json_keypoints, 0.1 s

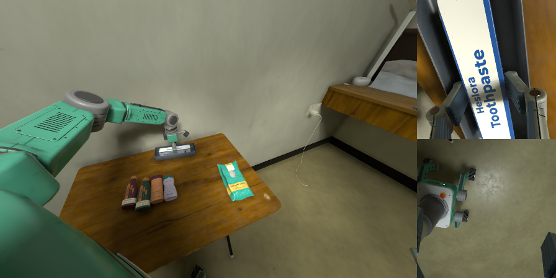R 329 -300 254, 0 0 -100, -1 -100 0, 116. L 578 516 -24, 0 0 -100, -77 -63 0, 43. Base. Head 28 38. Camera 119 42 549, 69 37 -62, 47 -88 0
{"right": {"points": [328.9, -299.2, 373.8, 329.6, -231.5, 253.7, 328.7, -367.5, 254.0]}, "left": {"points": [577.9, 515.5, 96.1, 554.3, 495.8, -24.0, 602.7, 535.5, -23.8]}, "base": [0.0, 0.0, 0.000], "head": [0.488, 0.663]}

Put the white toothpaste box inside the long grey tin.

{"right": {"points": [329.0, -299.3, 373.8, 329.7, -231.6, 253.7, 328.7, -367.6, 253.9]}, "left": {"points": [577.7, 514.6, 95.9, 548.6, 490.4, -24.3, 607.9, 539.1, -23.9]}, "head": [0.485, 0.662]}
